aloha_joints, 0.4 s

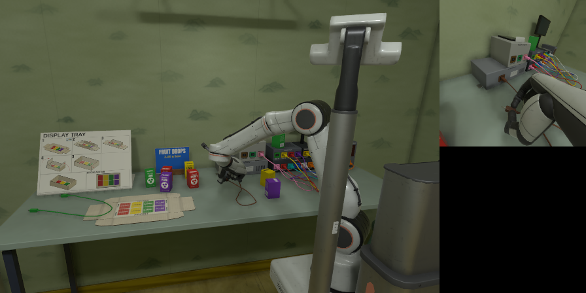R joints -38 17 106 -77 67 123, 649 231 857, 42 11 -90, 46 -88 10, 0, tips 24 51 155, 26 79 156, 9 64 89, -14 60 80, -31 59 73. Torso joints 344. Base. Camera -557 543 1391, 94 -21 -27, -22 -98 1
[-0.655, 0.300, 1.846, -1.351, 1.174, 2.144, 0.00, 0.024, 0.051, 0.155, 0.026, 0.079, 0.156, 0.009, 0.064, 0.089, -0.014, 0.060, 0.080, -0.031, 0.059, 0.073, 0.344, 0.000, 0.000, 0.000]

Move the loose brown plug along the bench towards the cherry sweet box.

[-0.673, 0.344, 1.872, -1.369, 1.105, 2.225, 0.00, 0.026, 0.062, 0.150, 0.028, 0.069, 0.151, 0.009, 0.064, 0.088, -0.014, 0.061, 0.080, -0.030, 0.059, 0.073, 0.344, 0.000, 0.000, 0.000]
